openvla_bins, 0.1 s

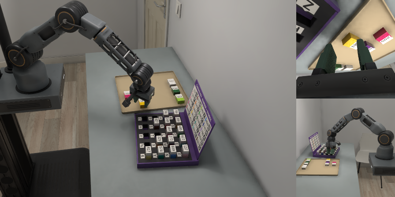R -27 10 1228, -2 56 83, -87 -42 26, 43. Base. Camera 804, 2 -81 -59

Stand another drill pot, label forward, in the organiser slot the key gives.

127 124 135 119 114 127 118 128 128 128
